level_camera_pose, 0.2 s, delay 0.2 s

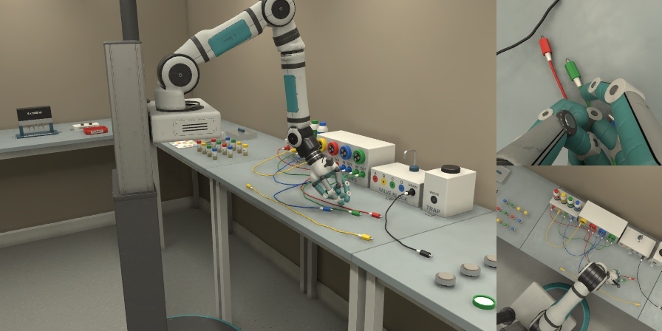R 286 539 1468, 49 77 -41, -59 64 49, 21, tips 0 31 91, 15 -5 146, -4 -10 127, 7 -12 110, -15 -5 146. Base. Camera 578, -1 27 96, 100 3 0
R572635617549577459441564549021t500500500i500500500m500500500r500500500l500500500 B500500500

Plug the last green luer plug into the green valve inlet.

R575639613548577457443564552024t500497506i500500501m495498495r503498495l500500501
